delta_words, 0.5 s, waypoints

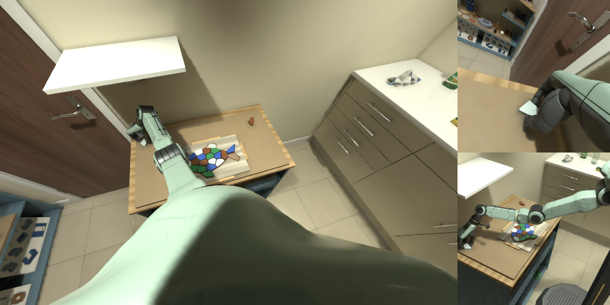R -517 749 546, 0 100 1, -99 0 17, 17, tips 20 31 149, 21 82 150, 8 53 90, -13 48 80. Base. Camera 787, 0 85 53, 100 0 0

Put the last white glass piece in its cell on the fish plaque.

R up 10 tipaway 0 close 17t501509498i501491498m500500496r500500496 B500500501
